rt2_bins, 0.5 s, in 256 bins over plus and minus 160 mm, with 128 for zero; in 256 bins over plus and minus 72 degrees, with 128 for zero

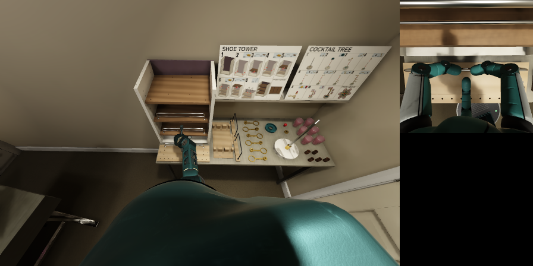R 597 -111 82, 40 -18 -90, -77 -60 -22, 20, tips 0 -20 136, 15 9 136, -15 9 136. Base. Head -23 56. Camera 96 -28 931, 52 -22 -83, -39 -92 0

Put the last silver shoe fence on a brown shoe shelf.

0 132 126 108 128 128 128 222 128 129 128 130 130 129 126 130 130 128 128 128 128 128
